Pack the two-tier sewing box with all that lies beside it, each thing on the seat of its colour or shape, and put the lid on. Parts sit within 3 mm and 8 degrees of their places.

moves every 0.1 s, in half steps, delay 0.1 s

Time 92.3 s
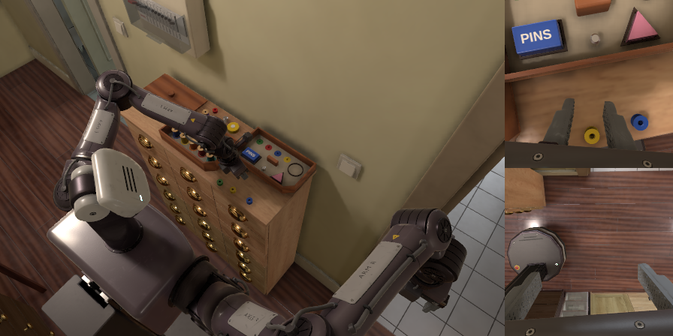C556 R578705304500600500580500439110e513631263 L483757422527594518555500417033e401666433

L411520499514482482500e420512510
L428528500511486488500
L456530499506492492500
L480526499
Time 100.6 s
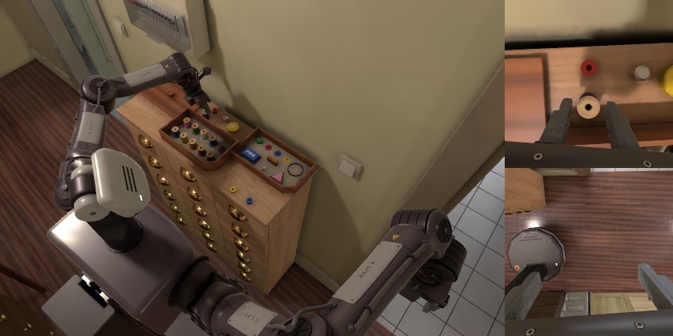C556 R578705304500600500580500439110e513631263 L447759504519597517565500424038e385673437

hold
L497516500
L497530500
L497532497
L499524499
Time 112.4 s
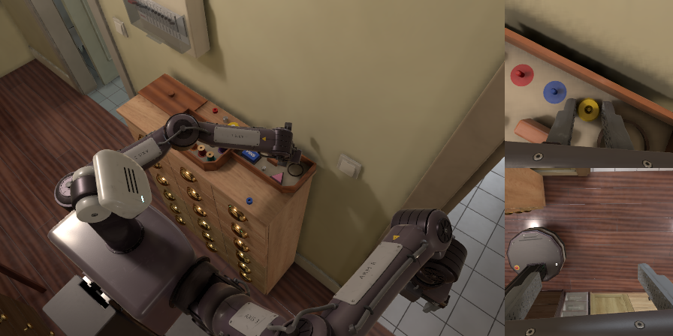C556 R578705304500600500580500439110e513631263 L528767445516588546595500467029e446682408

hold
L496484498
L493466495
L482454483500496500500
L468450470500492500504
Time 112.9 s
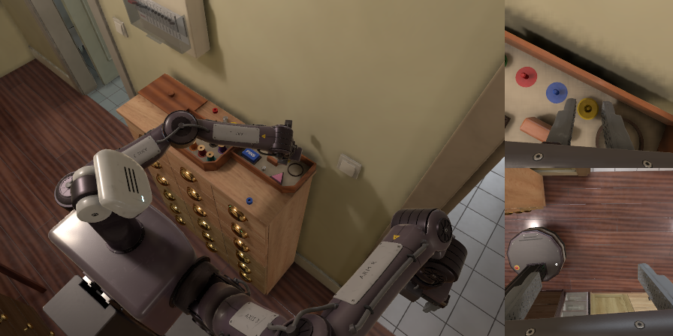C556 R578705304500600500580500439110e513631263 L526761443515588546595500468029e444678409

L453462451500488500500
L440478433499482501500
L432488424499480501500e490464498
L431492423500480500500e497448484
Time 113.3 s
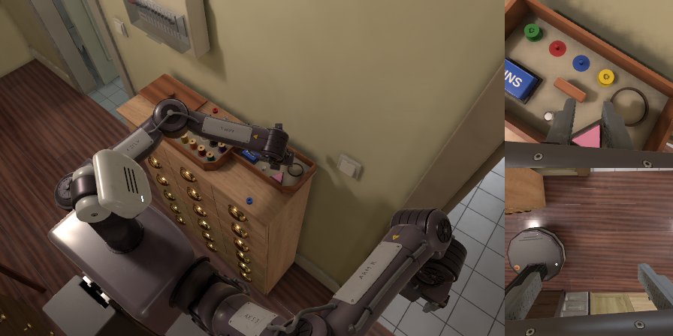C556 R578705304500600500580500439110e513631263 L517755432511588547598500478033e441673412

L429496421500478500500e503446473
L431502420499478501500e506448465
L432514424499480501500e512456457
L433526428499480501500e517468456
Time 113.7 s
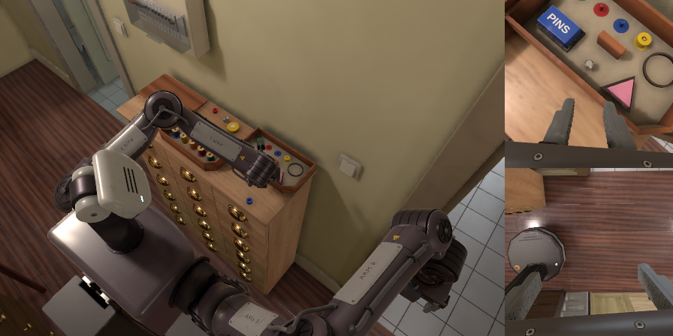C556 R578705304500600500579500439110e513631263 L502755415504588548600499493033e439660408

L442534439499482501500e520494469
L456536451500486500500e519514483
L472532472
L486524488499498501500
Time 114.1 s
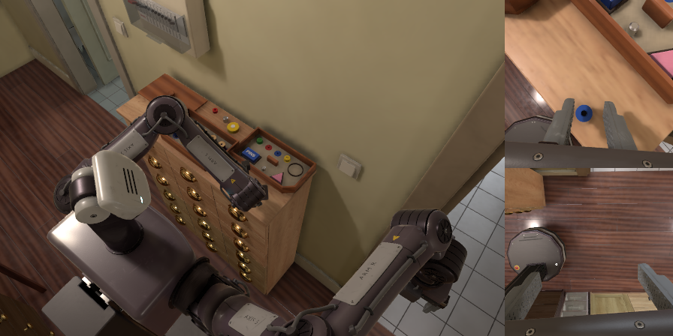C556 R578705304500600500580500439110e513631264 L491762402498588548600499505033e442657401

L493514495
hold
hold
hold
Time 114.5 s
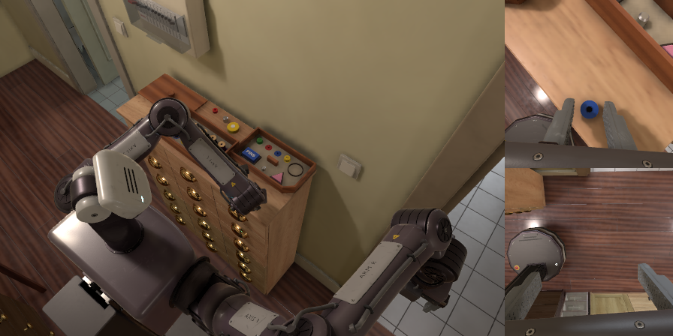C556 R578705304500600500580500439110e513631264 L491765402497588548600500506033e444659401

L497508500
L499518501
L497522500
L497516500
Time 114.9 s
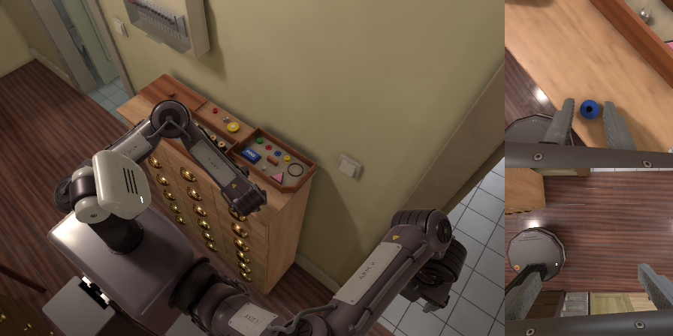C556 R578705304500600500580500439110e513631264 L491768402497588548600500506033e444661401

L497508500
hold
hold
L494498500500500500485
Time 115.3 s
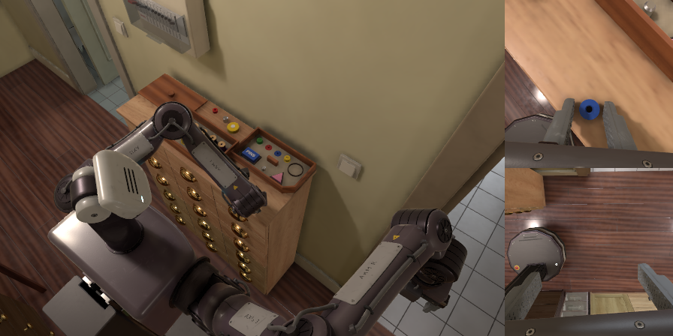C556 R578705304500600500580500439110e513631263 L491769402497588548600500506033e445662401

hold
hold
hold
hold
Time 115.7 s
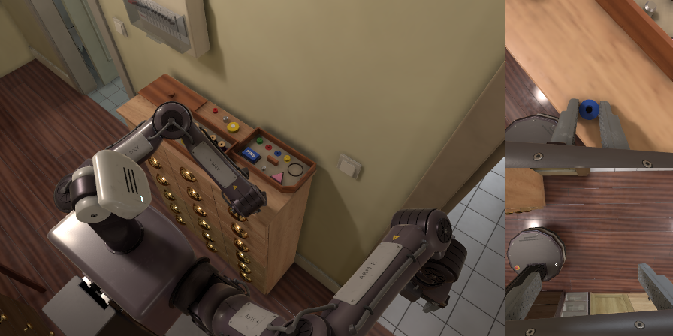C556 R578705304500600500580500439110e513631264 L491769402497588548600500506021e445662401

hold
L497496500
L500486503
L502472509501502499500
L513458529500506500500
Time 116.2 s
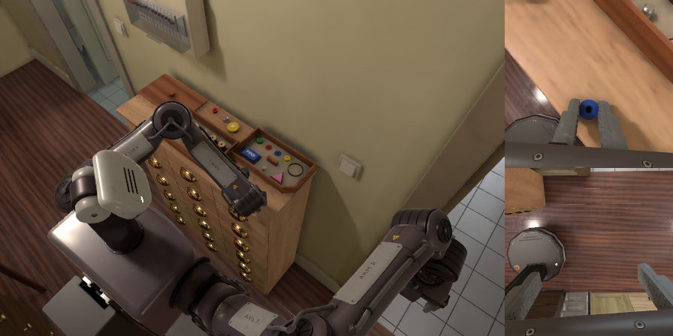C556 R578705304500600500580500439110e513631264 L491768402497588548600500505021e445662401

L524448551500510500500
L532446563500514500500
L536452570500516500500e480474507
L538468576500516497500
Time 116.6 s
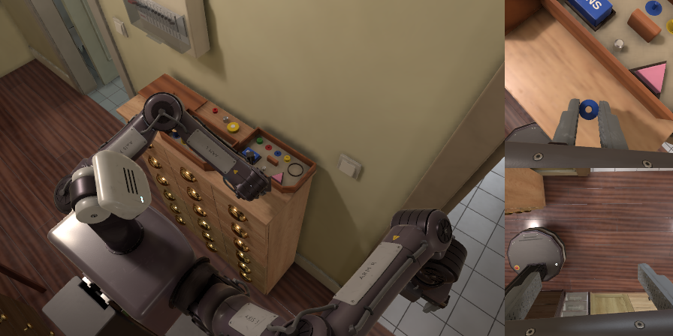C556 R578705304500600500580500439110e513631263 L498757414501588548600501497021e439654404

L540486577500518497500
L542500580500520500500e499524520
L545506583500520500500e503536521
L546510587501520499500e506548524
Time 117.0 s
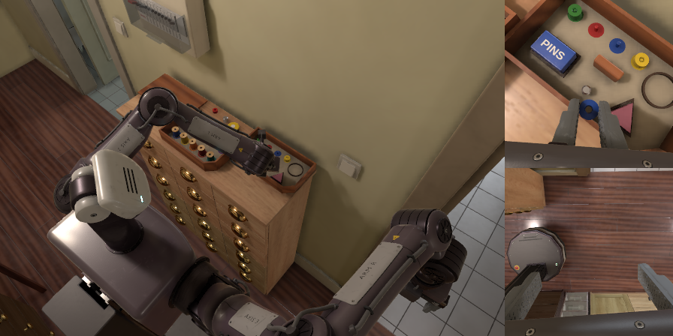C556 R578705304500600500580500439110e513631263 L506754429507588547599500484021e437656407

L542514586501518499500e507556523
L534520571501516499500e509558519
L527526554501514499500e512554511
L515526532e511544503
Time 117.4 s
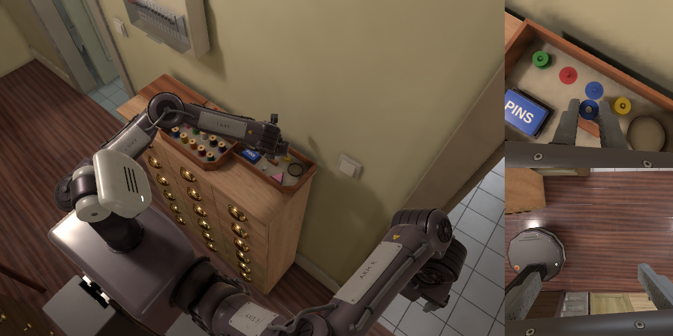C556 R578705304500600500580500439110e513631263 L516758448513588546596501471021e438666412

L505520514500504500500
L500510503
hold
hold
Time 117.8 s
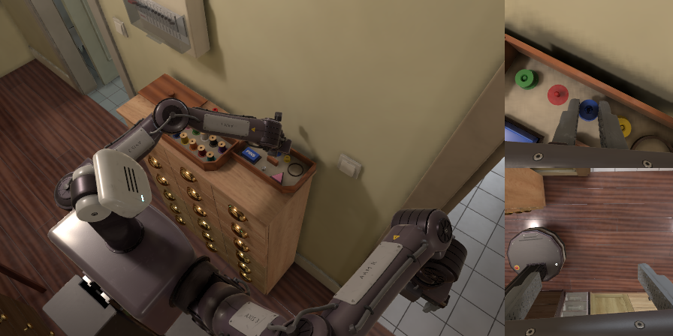C556 R578705304500600500580500439110e513631263 L519762453515588545594501467021e439672413

hold
L496504498
L496510498
L496516498
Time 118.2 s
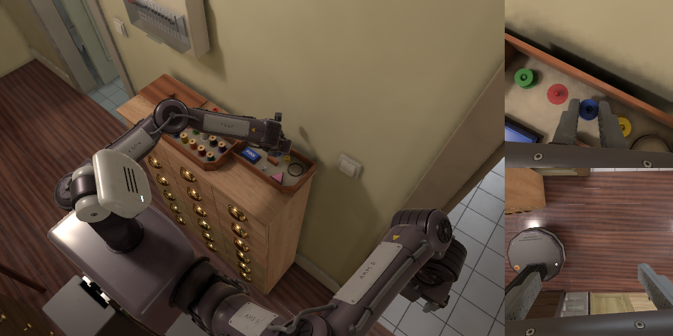C556 R578705304500600500580500439110e513631263 L519763453515588545594501467021e440673413

L496518498500500497511
L496512498
L496504498500500500500
hold
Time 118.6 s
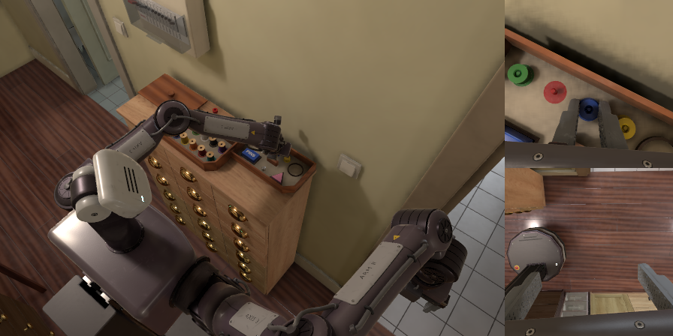C556 R578705304500600500580500439110e513631263 L519766452516588545594500467032e440675413

hold
hold
L496482498
L493466501
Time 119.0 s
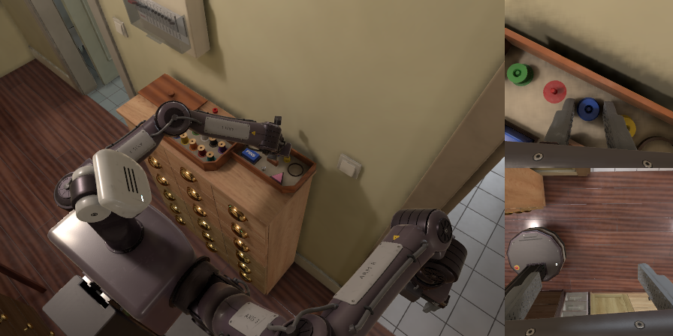C556 R578705304500600500580500439110e513631263 L519767452516588545594500467032e440675413

L479454513500498500500
L465450526500496500500
L445462544500492500500
L429478561500490500500
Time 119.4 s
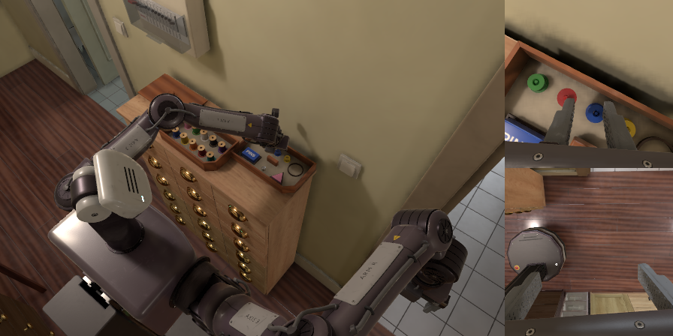C556 R578705304500600500580500439110e513631263 L514757456515588546595500469032e433667417

L420488569500488500500
L417494569500488500500
L418496568500490500500
L420498566500490500500e449512533
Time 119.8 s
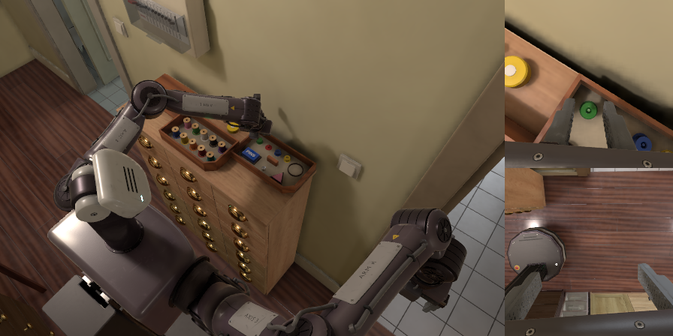C556 R578705304500600500580500439110e513631263 L499755470511588547597500477032e423666424

L420500566500488500500e444526534
L420504566500488500500e449528530
L420502569500488500500e452526524
L421506565500490500500e456524520
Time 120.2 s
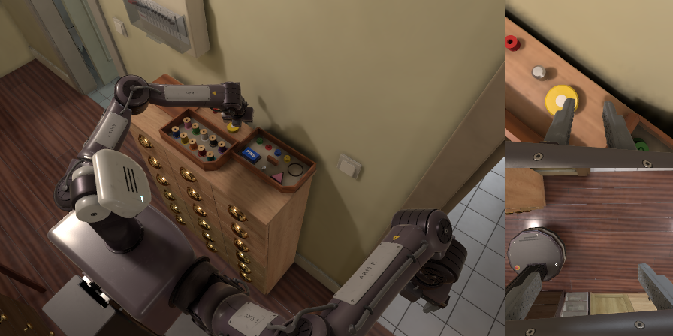C556 R578705304500600500580500439110e513631263 L480755487507588548599500486032e407670433

L433516554500492500500
L450528540500492500500
L472528523
L488524508
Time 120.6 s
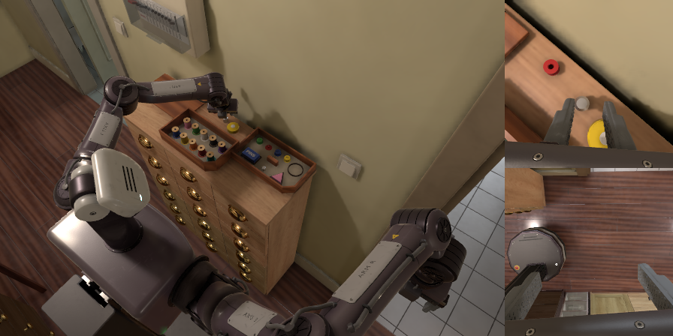C556 R578705304500600500580500439110e513631263 L467760498503588547600500492032e401674435

L493512501
hold
hold
L497512500
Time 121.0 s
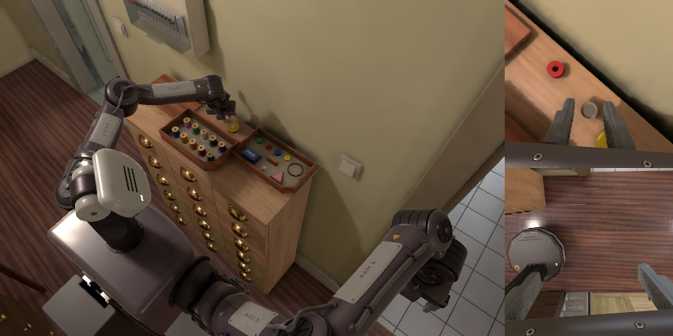C556 R578705304500600500580500439110e513631263 L467762499503588548600500492032e401675435

L497528500
L499530499
L499522499
L497514497
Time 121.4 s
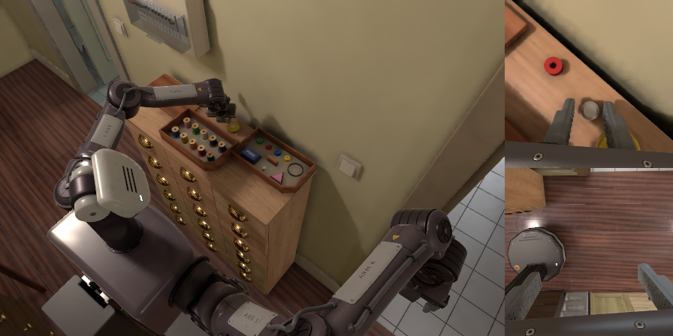C556 R578705304500600500580500439110e513631263 L467767499503588548600500492032e402678436

hold
hold
L496496498501500499485
hold
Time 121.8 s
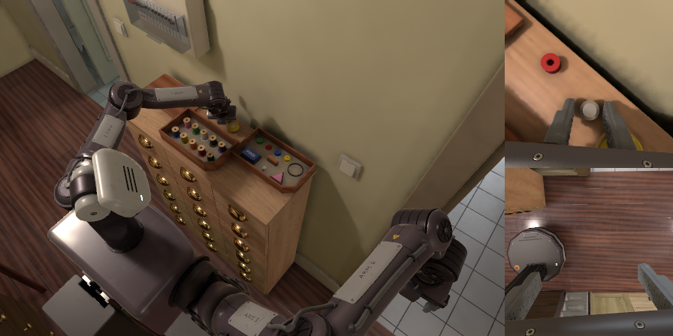C556 R578705304500600500580500439110e513631263 L467769499503588548600500492032e402678436

hold
hold
L497500500
hold
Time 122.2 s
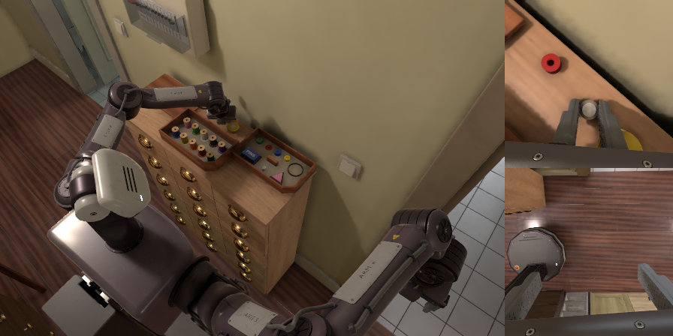C556 R578705304500600500580500439110e513631263 L467768499504588548600500492020e402678436

L496496498500500500496
L496484498
L500468494
L511456477499506499500
L522452453500514500500
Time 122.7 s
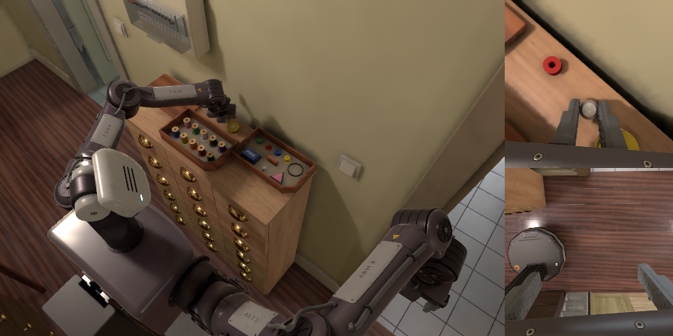C556 R578705304500600500580500439110e513631263 L467765498504587548600500492020e402677436

L536456430500520500500
L547464415500524500500
L550470412500526500500
L550472409499526501500
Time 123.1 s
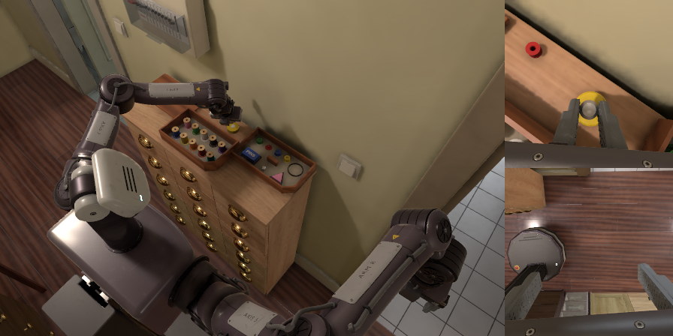C556 R578705304500600500580500439110e513631263 L476756484511587547598500478020e400671435

L550474412499526501500
L549480413500526500500
L549490411499526499500
L549498408499526499500e535492488
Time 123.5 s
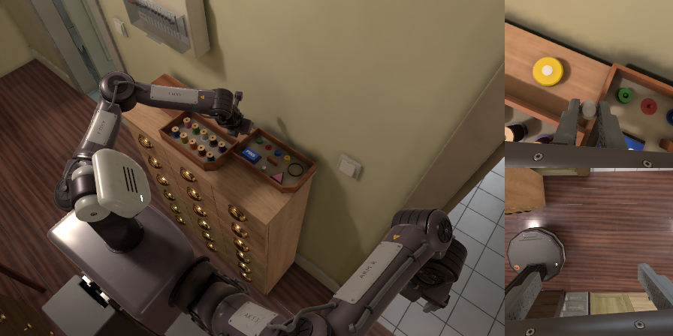C556 R578705304500600500580500439110e513631263 L489750462521588544590500457020e404667433

L550502406500526500500
L550504409500526500500
L544514420500524500500
L533522435500520500500
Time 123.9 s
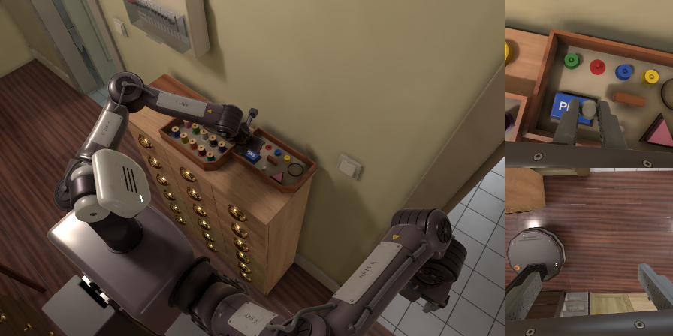C556 R578705304500600500580500439110e513631263 L501751442529588539580500440020e413666429

L519524459499512499500
L507522481
L500512494
hold
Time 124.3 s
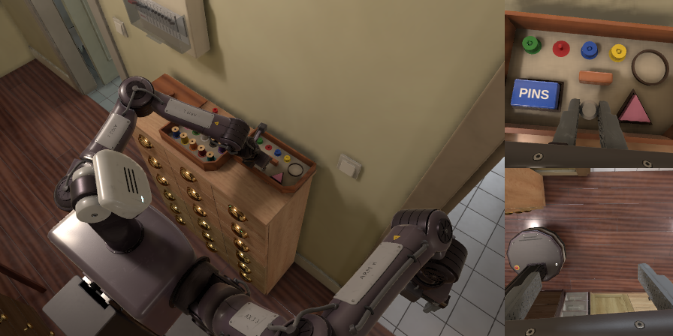C556 R578705304500600500580500439110e513631263 L505756434532588536575500434020e416668429

L496498498500502500500
L496498498
hold
L497502500
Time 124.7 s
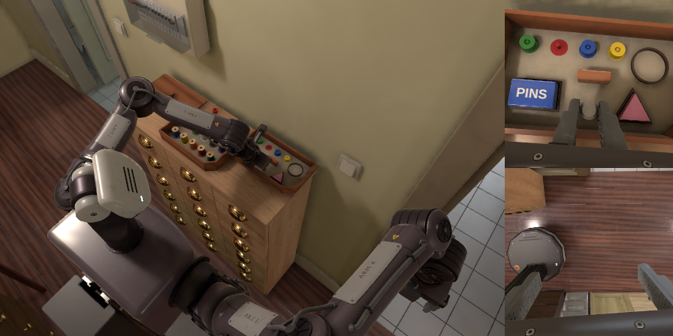C556 R578705304500600500580500439110e513631263 L505757434532588536574500433020e416669429

L497518500
L496534498
L496534498
L496526498
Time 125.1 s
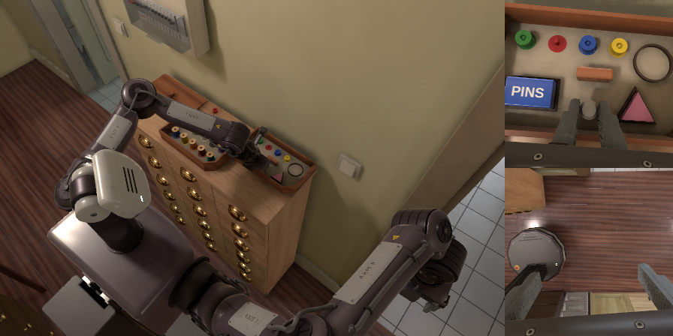C556 R578705304500600500580500439110e513631263 L505761434532588536574500433020e417671429

L496518498e509506498
L497512500500500500510
L497506500500500500508
hold
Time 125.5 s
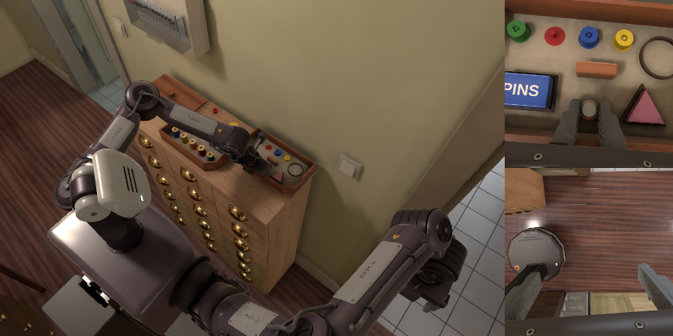C556 R578705304500600500580500439110e513631263 L505766434532588536575500433020e418673429

hold
hold
hold
hold
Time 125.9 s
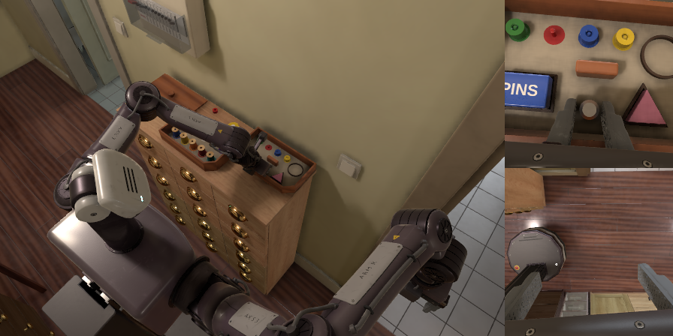C556 R578705304500600500580500439110e513631263 L505766434532588536574500433028e418673429

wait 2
L496484498
L496468501
L489454515500506500500
L479448530499514501531
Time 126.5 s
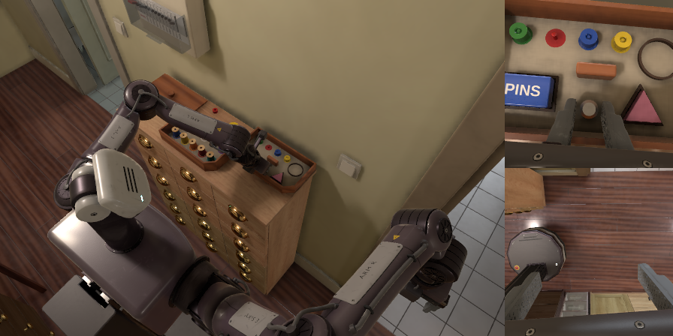C556 R578705304500600500580500439110e513631263 L505761434532588535574500433028e416670429

L466456552499522501500
L458470570497528503500
L455478578496532504500
L455482578496534504500e441492510
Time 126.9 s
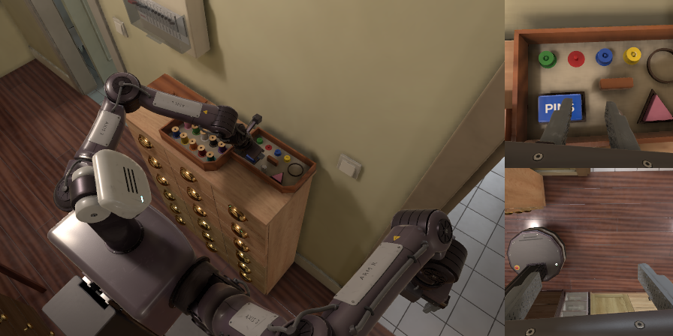C556 R578705304500600500580500439110e513631263 L498753447536589528561500420051e400667434

L455490575497534503500
L455496575498534504500
L454502574500534506500
L454506574498532504500
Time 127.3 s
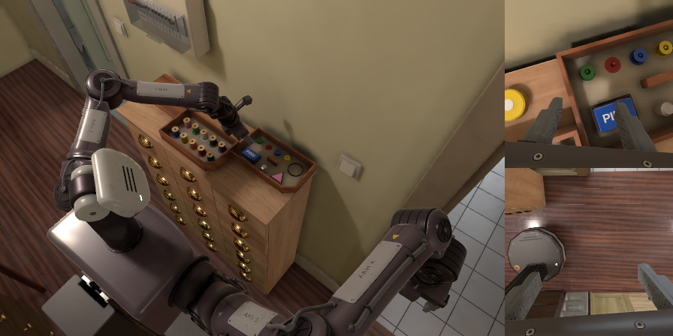C556 R578705304500600500580500439110e513631263 L488751464539591516538500407059e391666435

L452518575498532504500
L452528575500532506500e514528506
L461534564501528504500
L471536548500522503500
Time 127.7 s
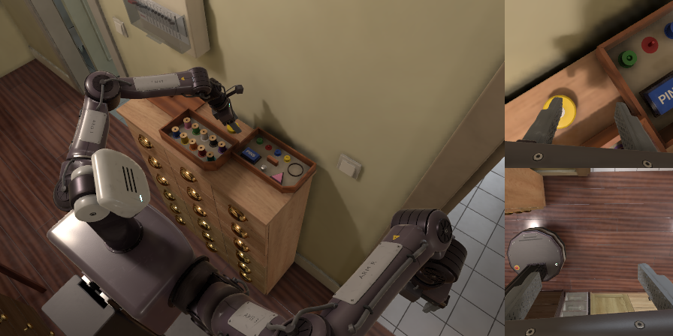C556 R578705304500600500580500439110e513631263 L479756481538592505514500401059e392671436

L480530526501512501500e520528504
L491522508500506500500e514528504
L493512501
hold
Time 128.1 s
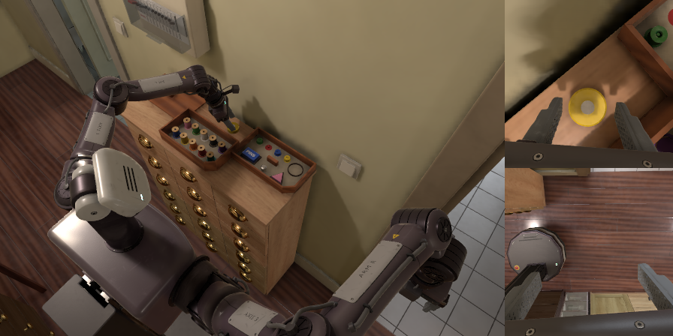C556 R578705304500600500580500439110e513631263 L476763486537593501505499400059e393676437

hold
L499500499
L499502499
L499512499
